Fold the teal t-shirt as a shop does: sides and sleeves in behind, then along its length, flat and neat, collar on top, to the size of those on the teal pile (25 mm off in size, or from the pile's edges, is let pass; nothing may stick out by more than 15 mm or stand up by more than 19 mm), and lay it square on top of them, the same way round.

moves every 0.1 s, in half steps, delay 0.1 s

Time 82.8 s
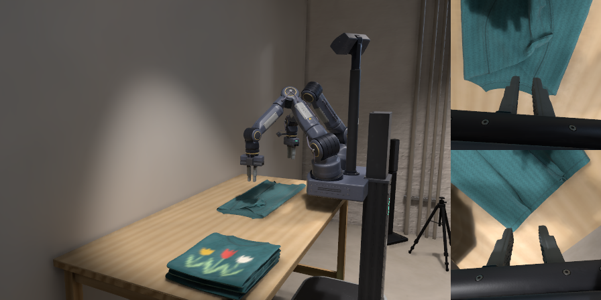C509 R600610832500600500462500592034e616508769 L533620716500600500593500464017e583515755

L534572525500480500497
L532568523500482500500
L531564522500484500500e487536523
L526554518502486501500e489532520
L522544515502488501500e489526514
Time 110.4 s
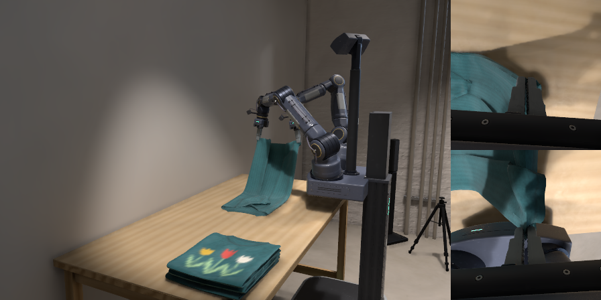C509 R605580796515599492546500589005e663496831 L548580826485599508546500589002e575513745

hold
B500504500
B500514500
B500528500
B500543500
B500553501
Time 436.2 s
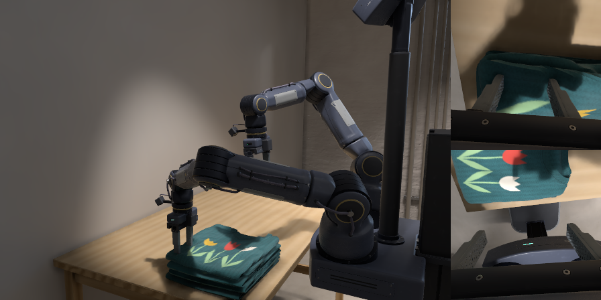C509 R529575550509599495548500588110e585503600 L467633549500600500548500588060e496549481

L509468517
L514474527
L520480536500500503500
L525484546e501500534
L527488550500500503500e500506536
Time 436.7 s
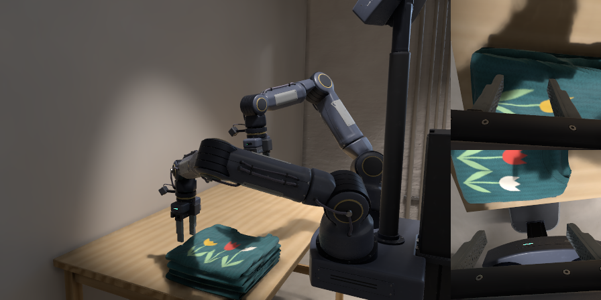C509 R529575550509599495548500588110e585503600 L469627555500600500548500588060e497546484

L527494552
L527498552502500504500
L527502550
L527506547502500504500
L523508542502500504500
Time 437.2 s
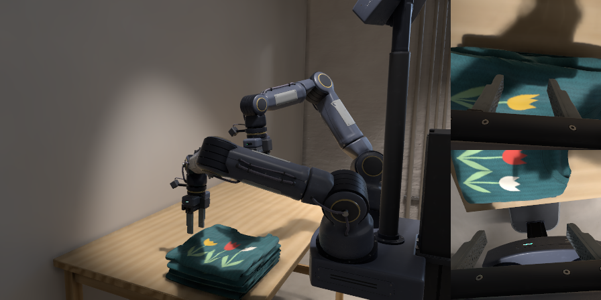C509 R529575550509599495548500588110e585502601 L477626570497600501547500588060e498547497

L519510533503500502500
L515516522
L510522516
L507522508e497520510
L506520502e496518505
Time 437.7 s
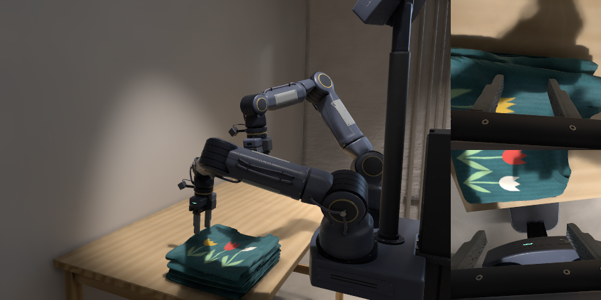C509 R529575550509599495548500588110e585502600 L480630576496600502547500588060e498549501

L505518497e497512500
L502516497e497512500
L502516497
L504516498
L504516498
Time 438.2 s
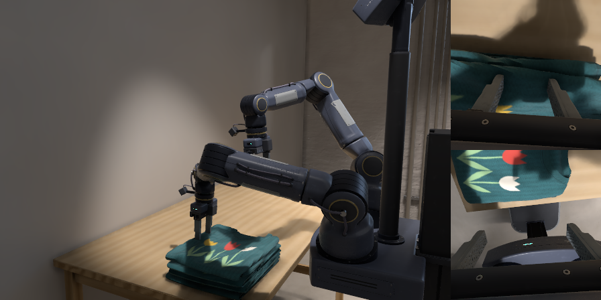C509 R529575550509599495548500588110e585502601 L481635577496600503547500588060e497552502

L503512500
L503510500
L504508498
hold
L502506497
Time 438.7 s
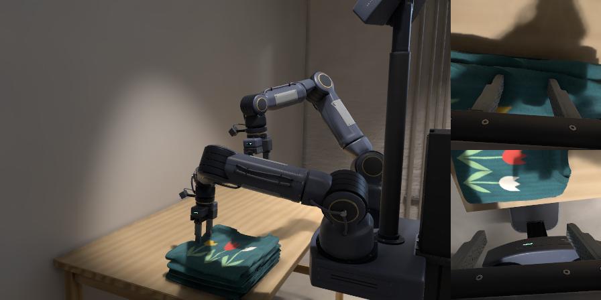C509 R530575550509599495548500588110e585502601 L481638576495600503547500588060e497554502

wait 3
L503502500
L504496498
L504488498
L502480497500500500503
L501470496
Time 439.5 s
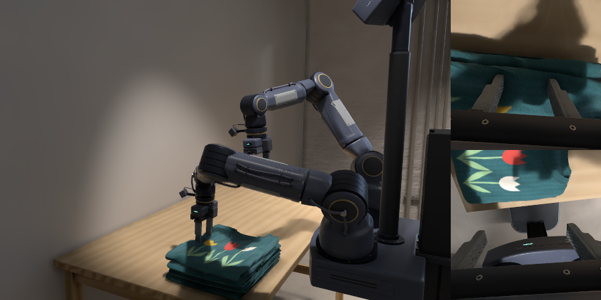C509 R529575550509599495548500588110e585503601 L481636576496600503547500588060e497553502

L501462493501500498505
L499458489502500497500
L495458483504500495504e497490475
L495460478505500494500
L494462469506500492506
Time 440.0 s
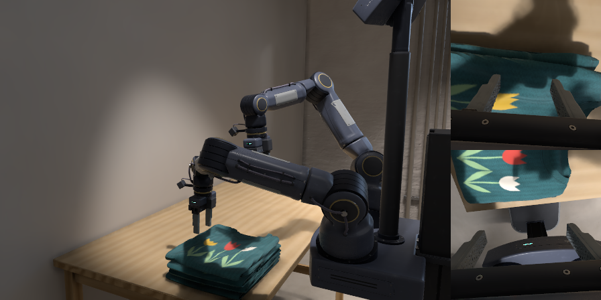C509 R529575550509599495548500588110e585502601 L480626573498600505547497588069e498548497

L492464463507500491500
L491464454509500489506
L490466446511502486500
L489468437512502484506e500504423
L489468430515502484500
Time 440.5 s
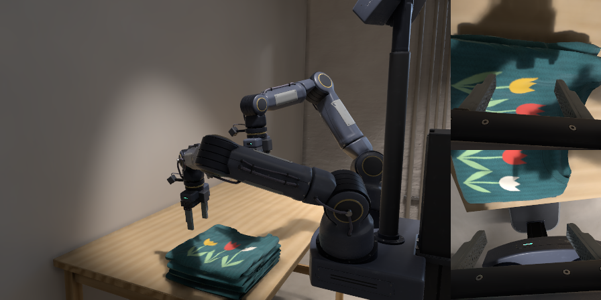C509 R529575550509599495548500588110e585503601 L477616560510598515547482587087e497545478

L491470428514502486505
L493474433512502484500
L495476432512502484505
L498480435512502484500e513514436
L500480433511502486504e513518439
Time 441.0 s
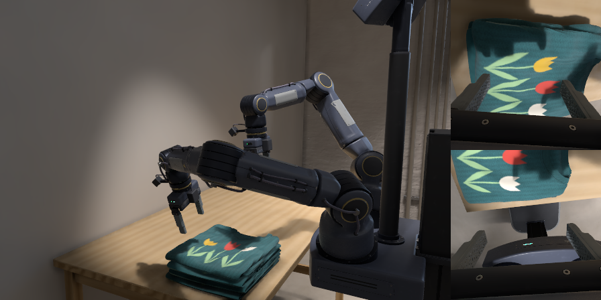C509 R529575550509599495548500588110e585503601 L474610541524593527545465582097e500546459

L503482436511502486500
L507482437511502486503
L509484438510504488500
L512486440509504489503
L512488443509504489500
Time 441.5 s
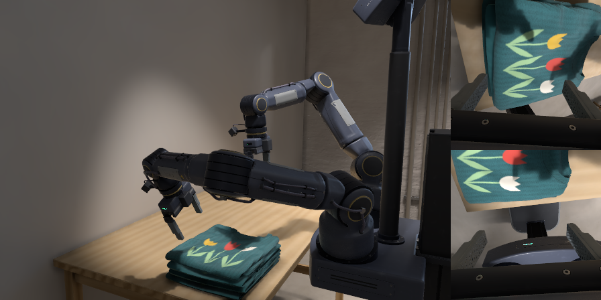C509 R529575550509599495548500588110e585503601 L475606526534587534542453578107e504548447

L511490445509504489500
L513492449507502491500e515518466
L512492453507502491504e515518468
L513494459506502492500
L512496466505502494500
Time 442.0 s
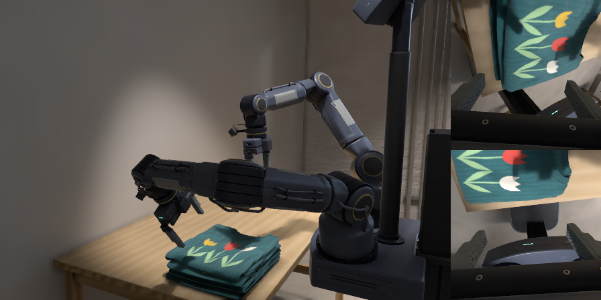C509 R529575550510599495548500588110e585503601 L478604512543581540539443573110e510551436

L509498479
L505498494500502497500
hold
L502498501500500500500
L504500501
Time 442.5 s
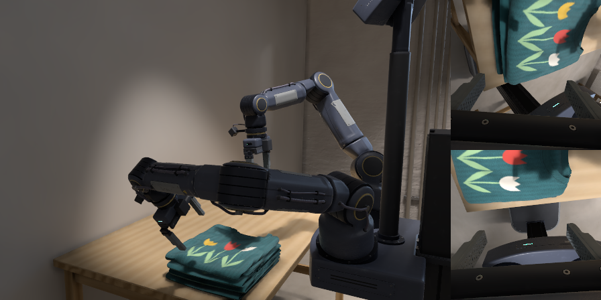C509 R529575550509599495548500588110e585503601 L479604508546579541538441571110e511551433

L514500498498500499500
L527502498497502498500
L538506497494504498500
L542508498494504498500
L547506499493504497500
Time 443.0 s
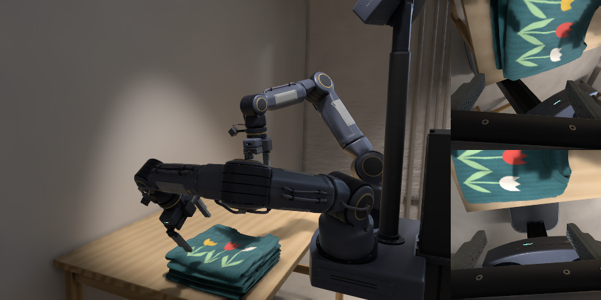C509 R529575550509599495548500588110e585503601 L484605507547580538539443572110e513550432

L550508499493504497500
L551508500494504498500e510500488
L553508501e513496487
L550506504497502498500e510494490
L545506505496502499500e507494495
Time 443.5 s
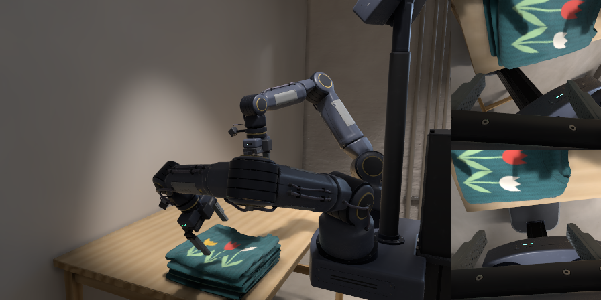C509 R529575550510599495548500588110e585503601 L498608507551580532540446574110e517547428

L538504507
L532504505497500500500
L519500502
hold
hold
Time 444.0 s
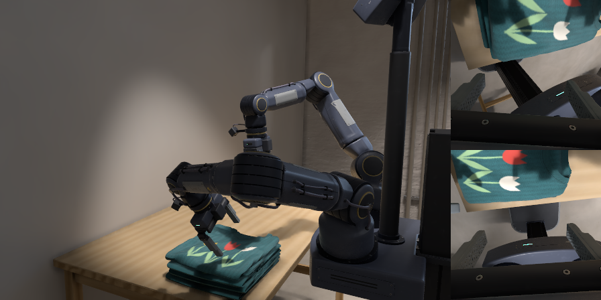C509 R529575550510599495548500588110e585502601 L504609508551581530540447575110e518545428

hold
L496500512498500503497
L488502521497498507494
L480504528494498511500
L478504531493496512489
L475506534493496512500
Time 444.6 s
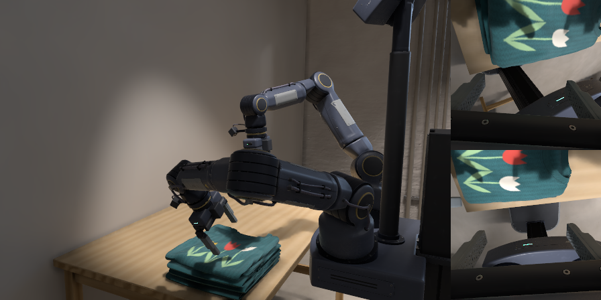C509 R529575550509599495548500588110e585502601 L501610513546584528542452577099e515544433

L474508536492496514495
L473510540490496515500e474498538
L473510543490496515496
L472512544492496517500
L471512546491496518495
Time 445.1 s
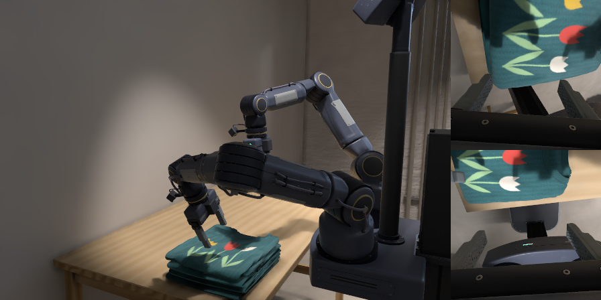C509 R529575550509599495548500588110e585503601 L494612522536591523544462582090e509543441

L473512547489496520500
L473514553489496520496
L473516553489496520500e475502560
L474518551489498520496
L477518548489498520500
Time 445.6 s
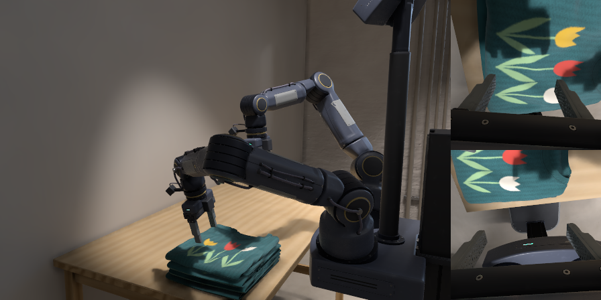C509 R529575550509599495548500588110e585503600 L486616535519597515546478586081e503541455

L481518543489498517497
L484522539490500515500
L488526531491500511497
L492528522493500509500
L496530517493500509500
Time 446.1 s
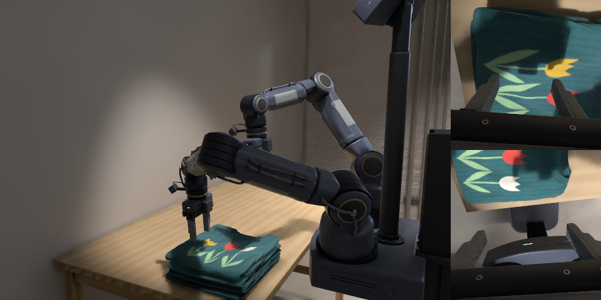C509 R529575550509599495548500588110e585503600 L480623546505600505547493588071e499542470

L497530513494500508500e490518528
L497528510495500506500e490522522
L499524504
L502520501
L503518500500500500500
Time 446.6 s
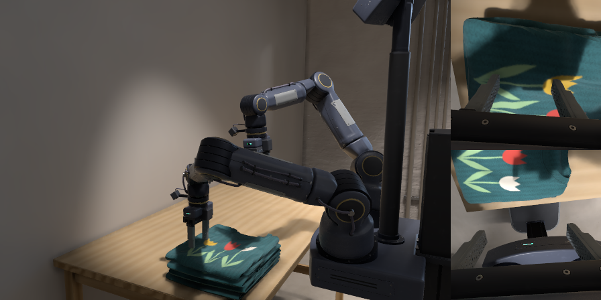C509 R529575550509599495548500588110e585502601 L479631549500600500548500588071e497546477

L503516500
L503516500
L503516500500500500497
L503514500
L503512500
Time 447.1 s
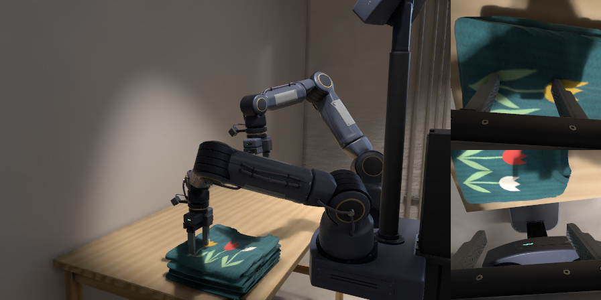C509 R529575550509599495548500588110e585502601 L479636549500600500548500588071e496548478

L503508500
L501506498
L500504500
hold
L503500500500500500503
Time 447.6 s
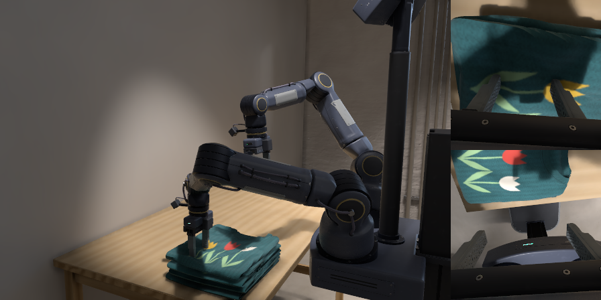C509 R529575550509599495548500588110e585502601 L479638549500600500548500588068e496549478

hold
hold
hold
hold
L503500500500500500497
hold
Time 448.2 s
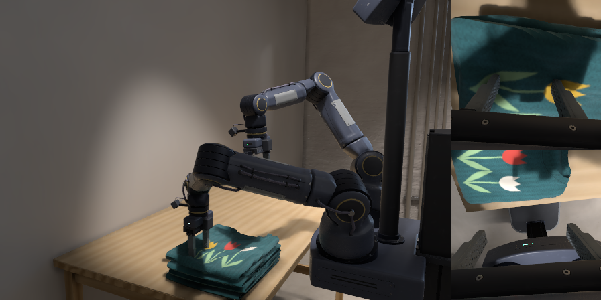C509 R529575550509599495548500588110e585502601 L479638549500600500548500588071e496549478

hold
L503496500
L501490498
L502484501
L503476500500500500504
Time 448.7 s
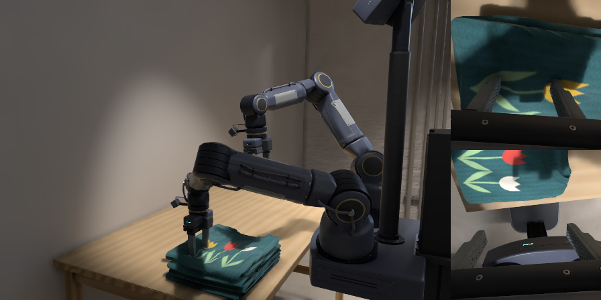C509 R529575550509599495548500588110e585502601 L479637549500600500548500588068e496549478

L501468498
L499464494501500498506
L498458490504500495500e505492478
L498454486505500494510
L498452480508500493500
